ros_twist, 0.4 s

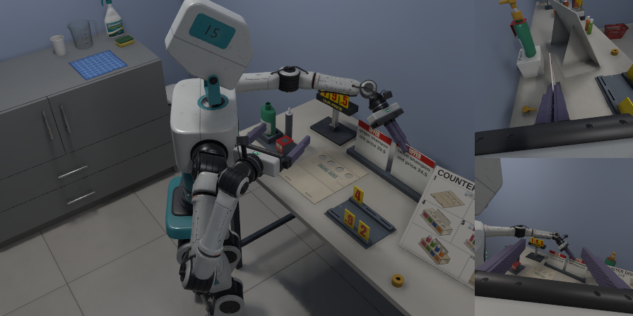R 270 -250 480, 59 81 -7, 81 -59 4, 128. L 754 26 177, 43 -70 -57, -85 -52 0, 2. Base. Camera 115 -1384 1323, 1 78 -63, 100 -5 -4

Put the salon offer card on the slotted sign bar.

right_twist: {linear: {x: 0.000, y: 0.000, z: 0.000}, angular: {x: 0.00, y: 0.00, z: 0.00}}
right_gripper: {position: 0.128}
left_twist: {linear: {x: 0.006, y: 0.128, z: 0.145}, angular: {x: 0.00, y: 0.02, z: 0.04}}
left_gripper: {position: 0.000}
cmd_vel: {linear: {x: 0.000, y: 0.000}, angular: {z: 0.000}}
